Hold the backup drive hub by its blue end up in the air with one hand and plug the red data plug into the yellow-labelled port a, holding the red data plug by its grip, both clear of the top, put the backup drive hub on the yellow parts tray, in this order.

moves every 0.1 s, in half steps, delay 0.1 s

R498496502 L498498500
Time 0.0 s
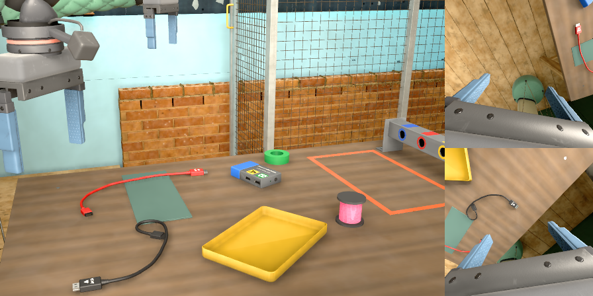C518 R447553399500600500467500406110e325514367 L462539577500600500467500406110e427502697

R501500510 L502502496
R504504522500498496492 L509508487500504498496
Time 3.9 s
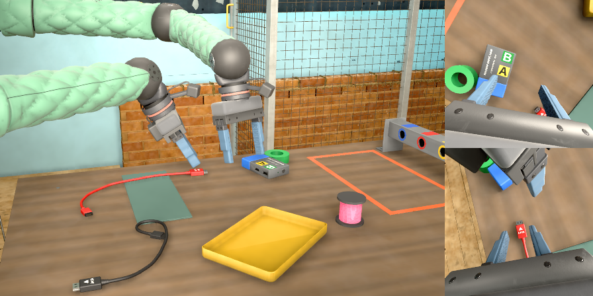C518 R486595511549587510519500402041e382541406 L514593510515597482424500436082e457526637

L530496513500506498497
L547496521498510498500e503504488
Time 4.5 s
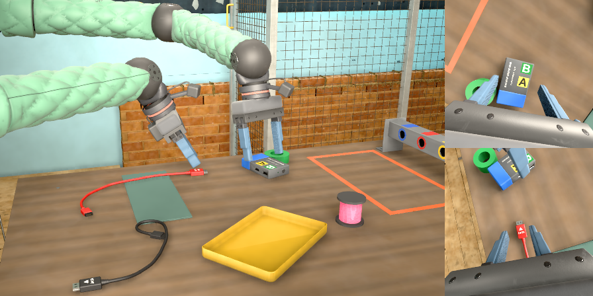C518 R486595511549587510519500402041e382541405 L526595515514597480419500442079e457527637

L500528498
L491524495
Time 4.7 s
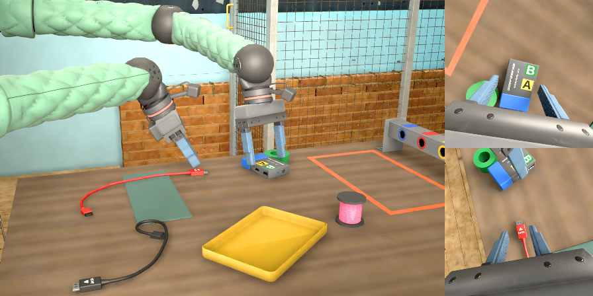C518 R486595511549587510519500402041e382541405 L526598515514597480419500442079e457529637

L487518491
L483508488
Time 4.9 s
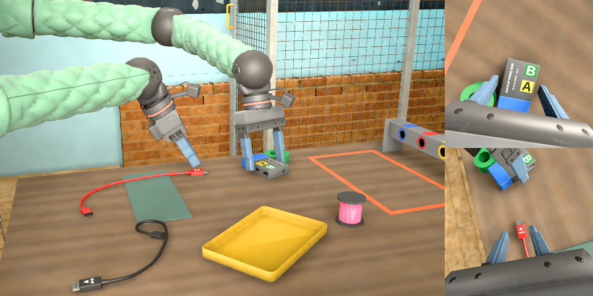C518 R486595511549587510519500402041e382541405 L525600514514597480419500442079e457530636

L478500484
L478496486
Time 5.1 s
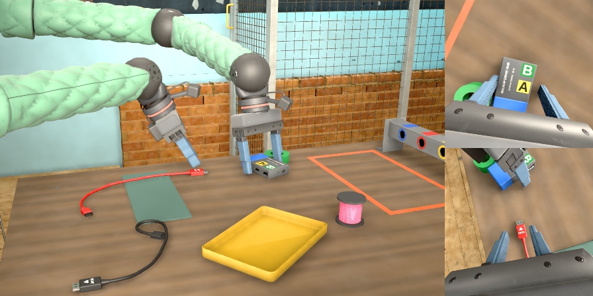C518 R486595511549587510519500402041e382541405 L524601513514597480419500442079e457530636

L481496488
hold
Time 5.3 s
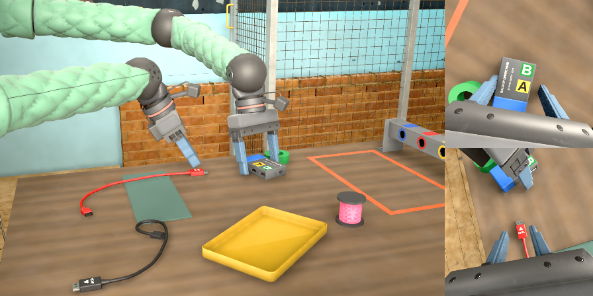C518 R486595511549587510519500402041e382541405 L522601512515597480419500442079e457530636

hold
hold
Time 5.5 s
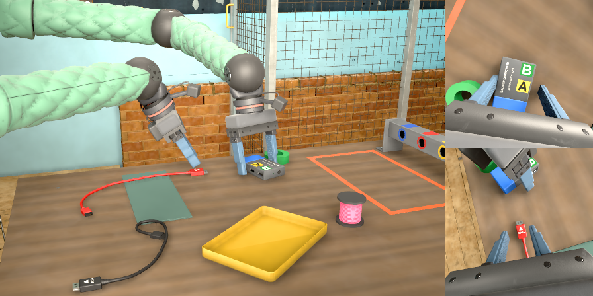C518 R486595511549587510519500402041e382541405 L522601512515597480419500442079e457530636

L496498504502502500497
L495498513502502500495
R498502498 L494498521
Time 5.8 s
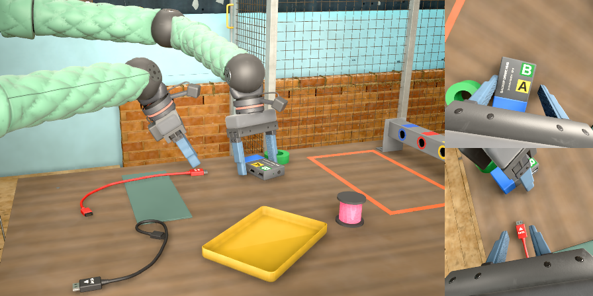C518 R486595511549587510519500402041e382541406 L521601512514597480418501443074e457530636

R498508496 L491498525500500502497
R497518494 L487498528e497502510
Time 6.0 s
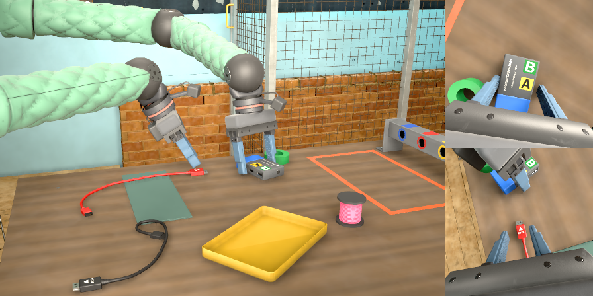C518 R486596511549587510519500402041e382541405 L521601515514597480418500443071e456530639

R497522494 L485498528
R498520496 L484498522
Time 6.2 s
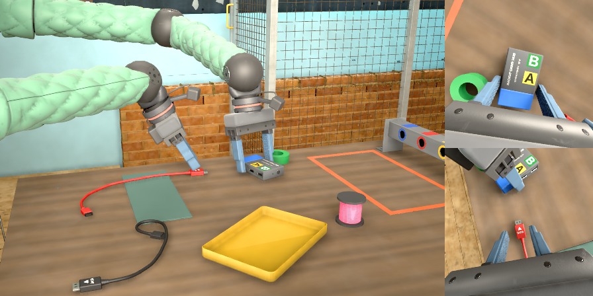C518 R486598511549587510519500402041e382542405 L520601518513597480418500443071e455529642

R498512498 L488498515
R498504500 L493498509
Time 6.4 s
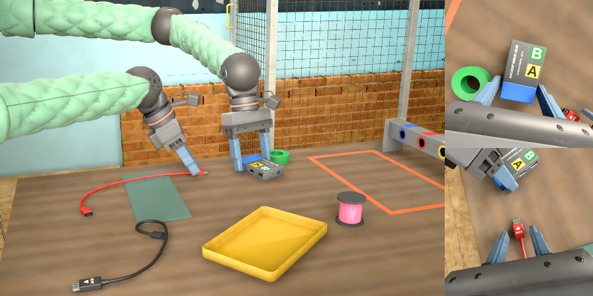C518 R486600510549587510519500402041e381543405 L518601520514597480418500443071e455529644

R496500500 L496496502500500500497
L498496498500500500497
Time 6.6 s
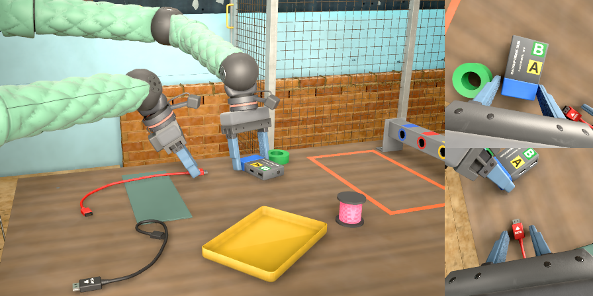C518 R486601510549587510519500402041e382543405 L518602521514597480418500443071e455529644

R498498498500498500460 L498496498
L496496498500500500460
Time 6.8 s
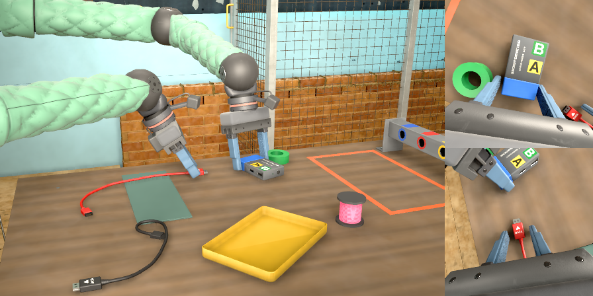C518 R486601510549587510519500402041e381544405 L518601521513597480418500443068e455530644

L496496498500500500460
R496496500 L498496500500500500490
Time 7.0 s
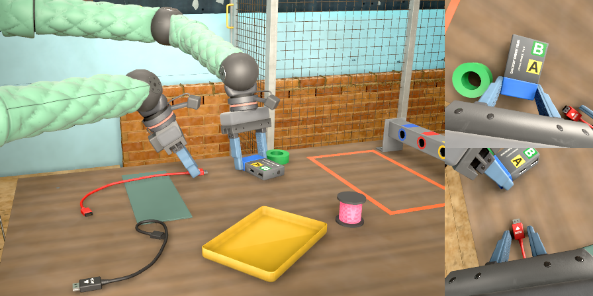C518 R486601510549587510520500402020e381543405 L518602521513597480418500442060e455530644

L498496500502500498490
L498496500502500498490
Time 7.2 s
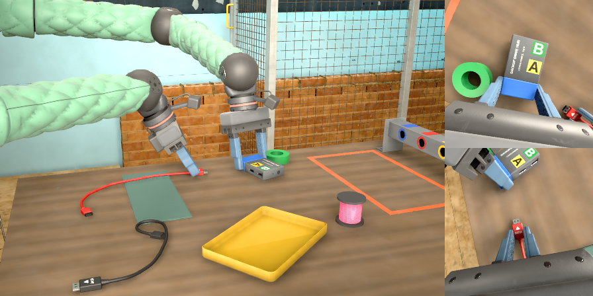C518 R486601510549587510520500402019e381543405 L518602521513597480418500442059e455530644

L496496498500500500500
hold
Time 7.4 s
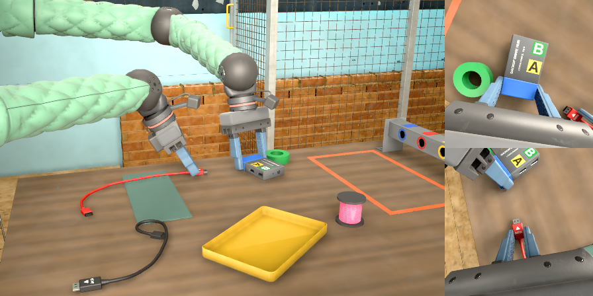C518 R486601510549587510520500402019e381543405 L518601521514597481418501442059e455529644

hold
L498496498
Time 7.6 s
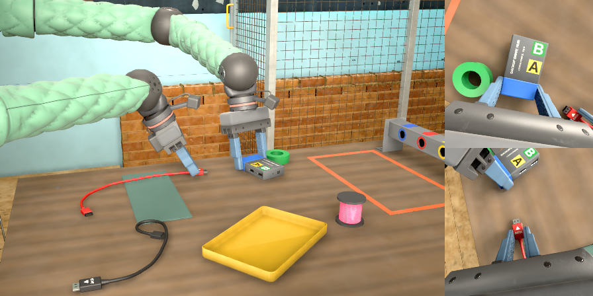C518 R486601510549587510520500402019e381543405 L518601521514597480418500442059e455530645

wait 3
R498490498 L498490498
R500480496 L496482498
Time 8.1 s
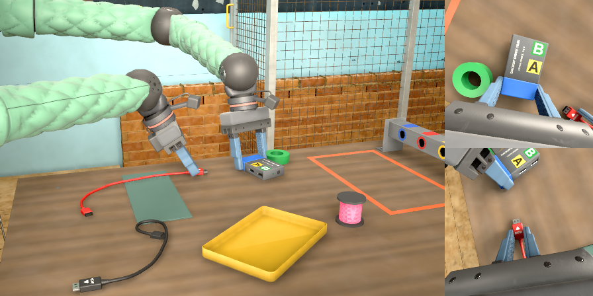C518 R486601510549587510520500402019e381543405 L518601521514597480418500442059e455530644

R501462494500496500500 L494468499500502500500
R503448490500490500500 L492454499500504500500
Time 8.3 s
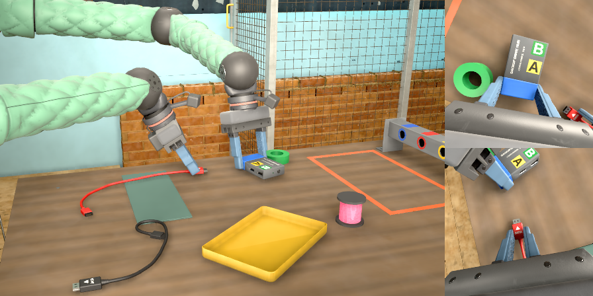C518 R486599510549587510520500402019e381542405 L518600520513597481418500443059e455529645

R510436479500484500500 L485440496500508498500
R517436468500480500500 L473436493500510498500e503478494
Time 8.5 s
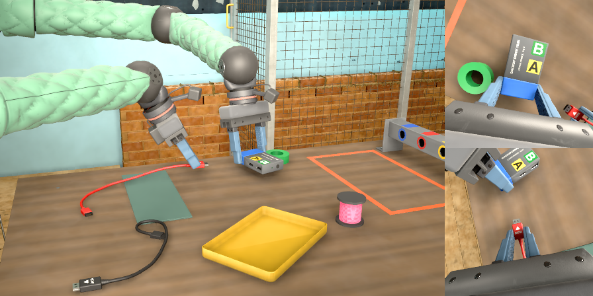C518 R487595509549587512523500403019e381540404 L517596520513597480417500444059e455528645

R524438461500476500500 L465438490500514500500e505478489
R526440461500472500500 L462440488500516500500e503484492
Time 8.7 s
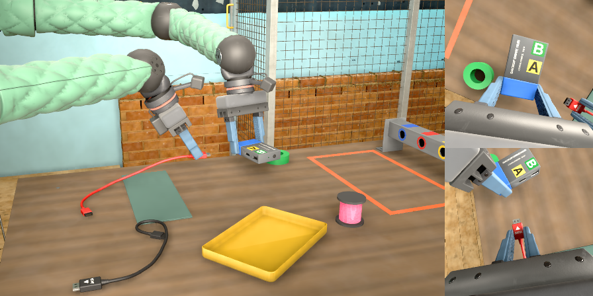C518 R489587505547587516532500405019e379534401 L514589520513597480415501448059e455523646

R527452471500478498500 L467458490500514500500e503496490
R526466483500486498500 L477470494500508500500e503496490
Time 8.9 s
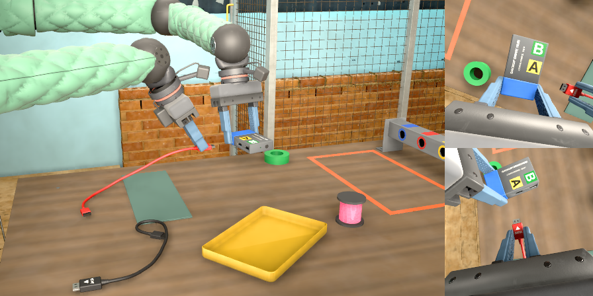C518 R492581501546587520541500409019e379531400 L511583518512597479412501453059e455521647

R524486497500492500500 L488484497
R521492506
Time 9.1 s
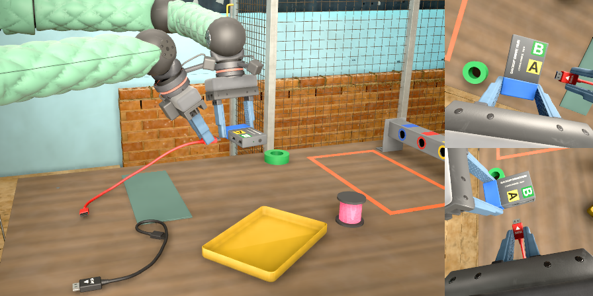C518 R495579500545587522545500411019e380531401 L509581518511597479411500455059e455520647

R515494508
R507498507
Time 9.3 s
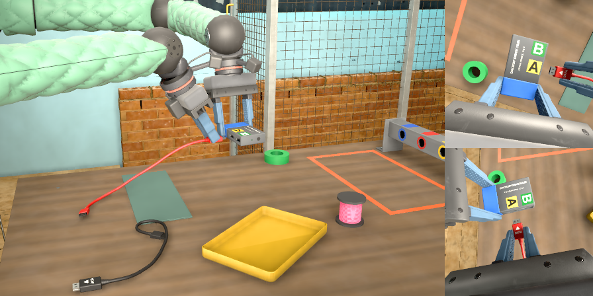C518 R498579501544587523546500411019e381531402 L509581518511597479411500455059e455520647

R502496502
L496496498
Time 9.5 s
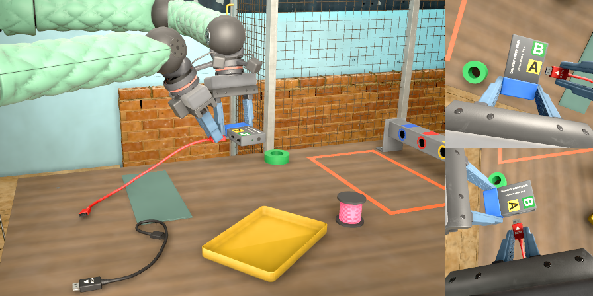C518 R498579502545587523546500411019e381531402 L509581518511597479411500455059e455520647

hold
hold
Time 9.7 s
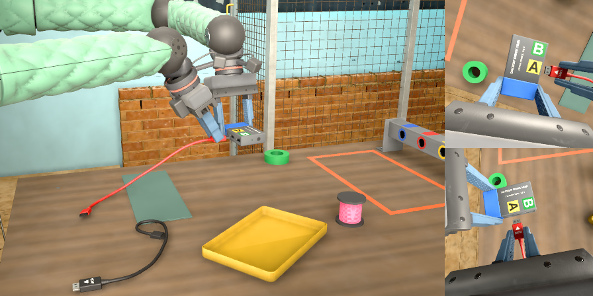C518 R498578502545587523546500411019e381531402 L509581518511597479411500455059e455520647

hold
R500498500500502498500
R502498502
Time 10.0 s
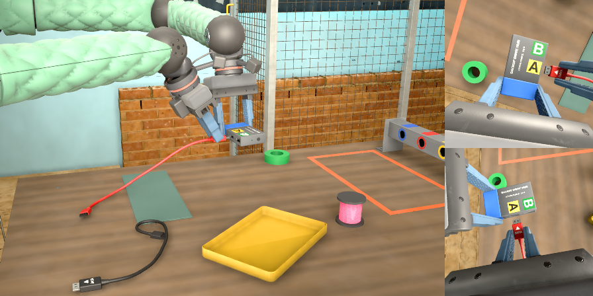C518 R499579502545587523545500411019e381531403 L509581518511597479411500455059e455520647

R502498502502502498500
R504496502
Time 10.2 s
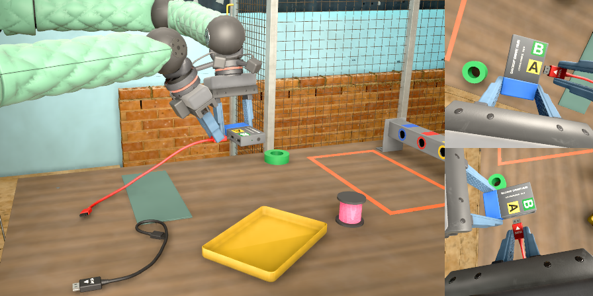C518 R499579502546586522545499411019e382531403 L509581518511597479411500455059e455520647

R502496502
R502496502
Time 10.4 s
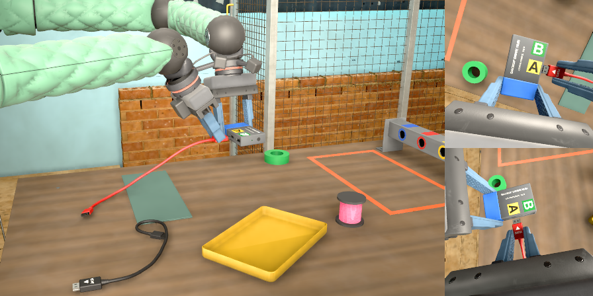C518 R500579502546586523544500410019e382531403 L509581518511597479411500455059e455520647

R502496502
R502496502 L496496498498502500500
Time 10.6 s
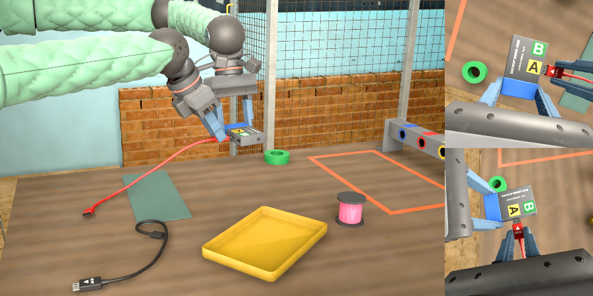C518 R500579503546586523544500410019e382531404 L509581518511597479411500455059e455520647

R502496504 L494496497
R504496504 L492496497
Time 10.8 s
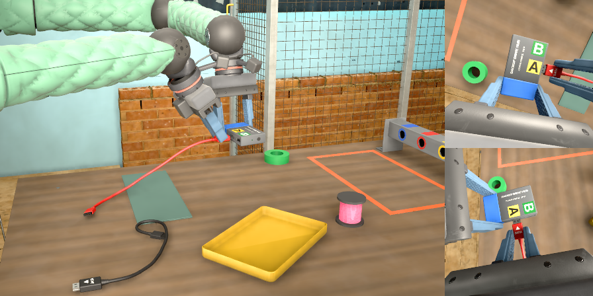C518 R501579503546586523544500410019e383531404 L509581518511597478411500455059e455521647

R506496503 L489496495500504502500
R506496503502500496500 L489496493
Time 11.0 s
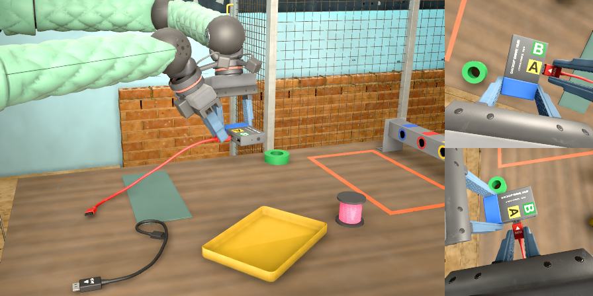C518 R501579503545586522544500410019e383531404 L509581518511597478411500454059e455521647

R509496505 L487496491498506502500
R511496505
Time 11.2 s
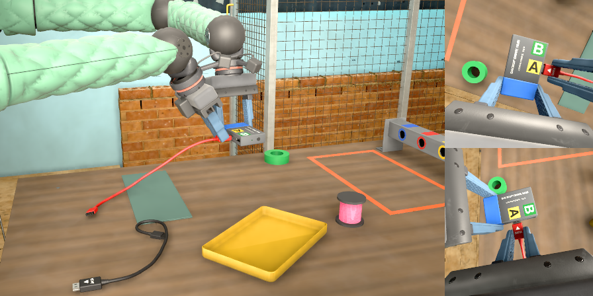C518 R501579503546586522544500410019e383531404 L509581518511597479411500455059e455521647

R511496507 L485496492498508502500
R511496507
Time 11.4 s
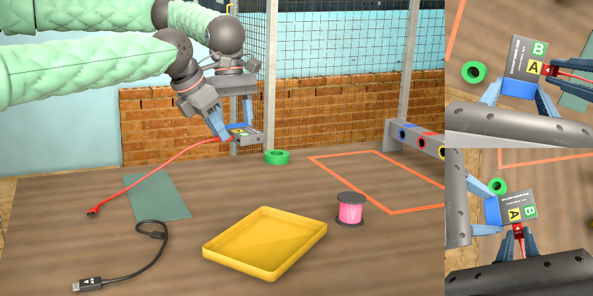C518 R502579503546586522544500410019e384531405 L508581518511597478411500455059e455521647

L485496492
R509496505 L483496490
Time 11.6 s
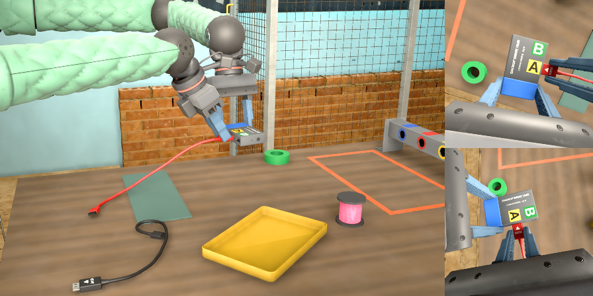C518 R503579504545586522544500410019e384531406 L509581518511597478411500455059e455521647

hold
hold
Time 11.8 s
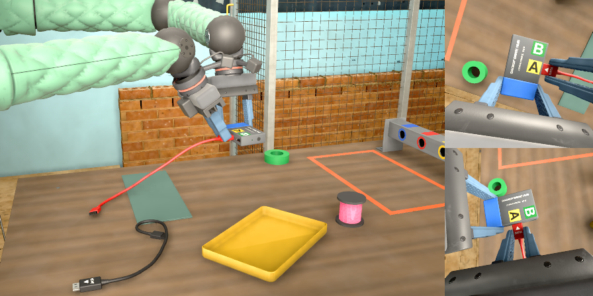C518 R503579504545586522544500410019e384531405 L509581518511597478411500454059e455521647

R506496503 L485496492
R504496504 L487496493498506502500
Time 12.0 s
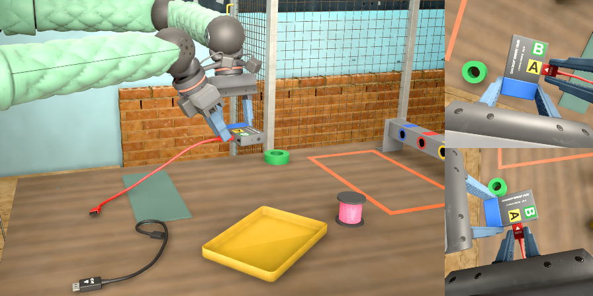C518 R502579504545586522545500410019e384531405 L509581518511597478411500454059e455521647

R502496502502500498500 L491496495500504502500
R498496500 L496494496500504500500
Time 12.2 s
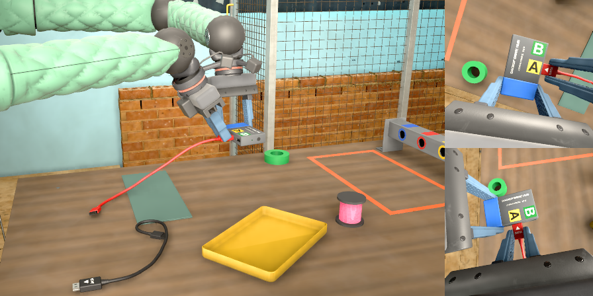C518 R502579504545586522545500410019e384531405 L509581518511597478411500454059e455521647

L498494498500502500500
R496496498500500500500 L498496500500500498500
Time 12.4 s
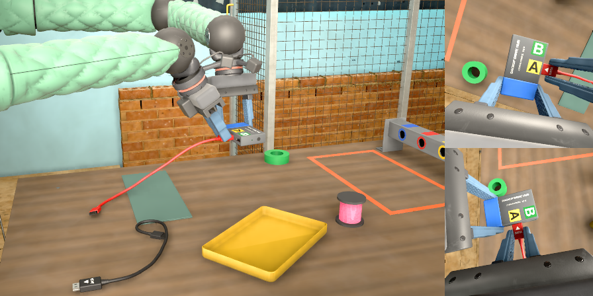C518 R502579504546586522544500410019e384531405 L509581518511597478411500455059e455521647

L500496502
R494496499
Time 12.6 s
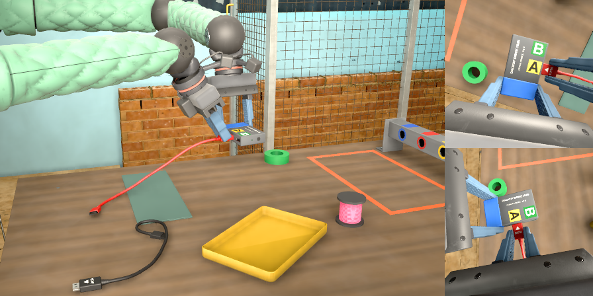C518 R502579504545586522544500410019e384531405 L509581518511597478411500455059e455521647

hold
hold
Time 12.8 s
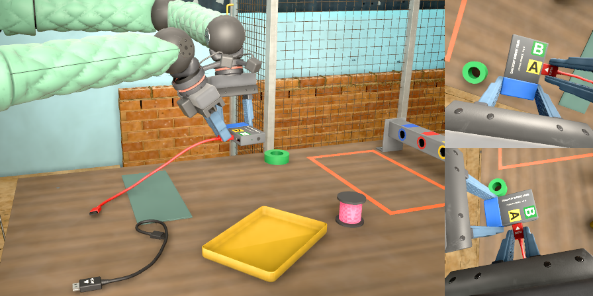C518 R502579504546586522544500410019e384531405 L509581518511597478411500455059e455521648

hold
R496496498 L498496500
R498496498500500500510 L496496498500500500500
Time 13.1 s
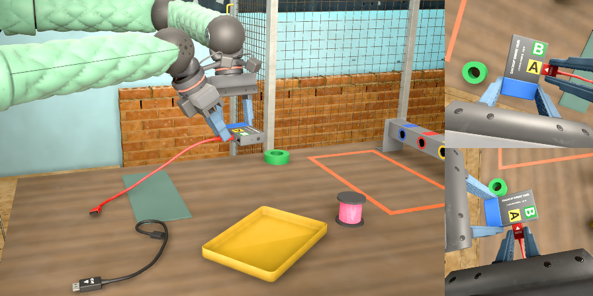C518 R502579504546586523544500410019e384531405 L509581518511597478411500455059e454521648

hold
hold
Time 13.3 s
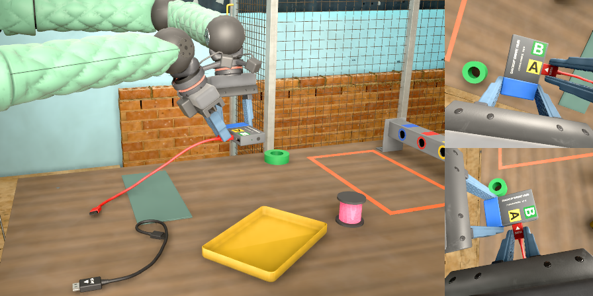C518 R502579504546586522544500410029e384531405 L509581518511597478411500455059e455521647

hold
hold
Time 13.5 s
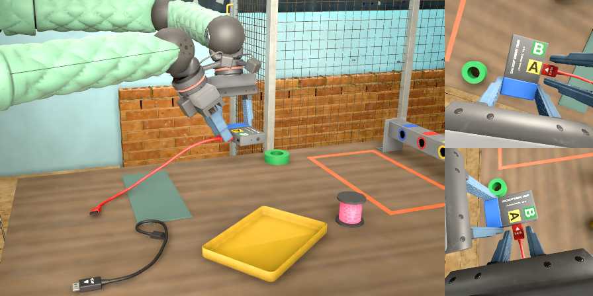C518 R502579504546586522544500410029e384531405 L509581518511597478411500455059e455521647

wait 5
R494490497
R487482495
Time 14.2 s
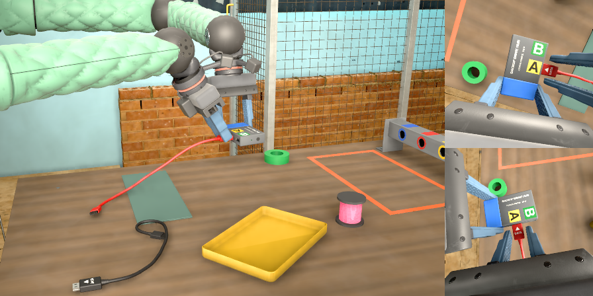C518 R502579504546586522544500410029e384531405 L509581518511597478411500455059e455521647

R479468490
R468458487500500498504 L498494496
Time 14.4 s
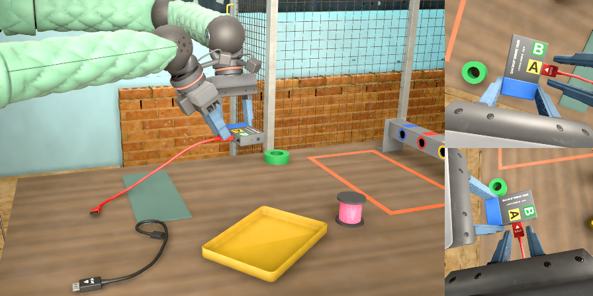C518 R500576503546586522544500410029e383529404 L509581518511597478410500455059e455521647

R454450481 L498496486500498500500
R439448474500500500511 L499496472500496500500
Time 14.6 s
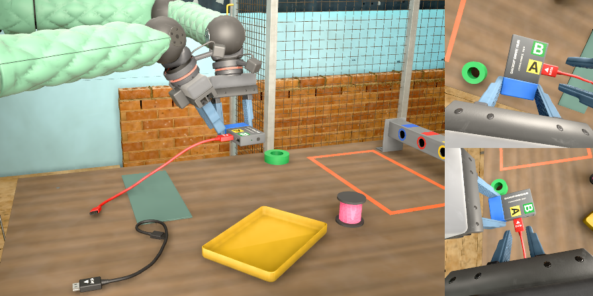C518 R496571501547586522544499410033e380527400 L509581517511597478411500455059e455521646

R426446470 L501498450500492500500e515502438
R418446467500500502506 L504500429500490500500
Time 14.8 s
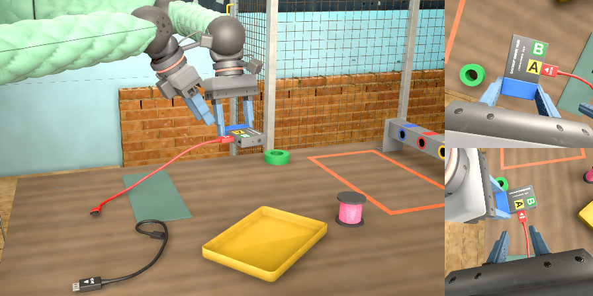C518 R491567499546586522544499410040e378526398 L509581514511597479411500454059e455521645

R412446465 L506500411500488500500
R412448465500500500507 L506502407500486500500
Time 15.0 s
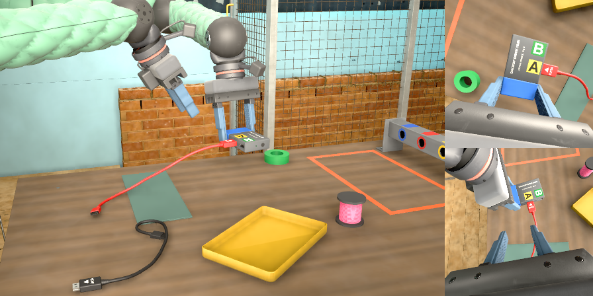C518 R480560495546586522544499410046e369522390 L510582504512597479414499449059e458521633

R412450467 L506500405500486498500
R414448469500498500505e441478458 L506500405500486498500e510506386
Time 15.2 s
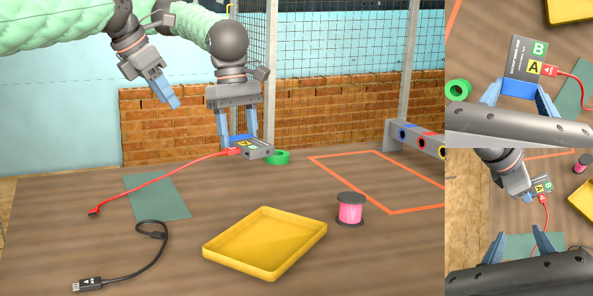C518 R471555491547586522544499410053e362520385 L511582494513597480417500444059e459521624

R421452472 L506500407500486498500
R427456476500500502500 L508498405500486498500
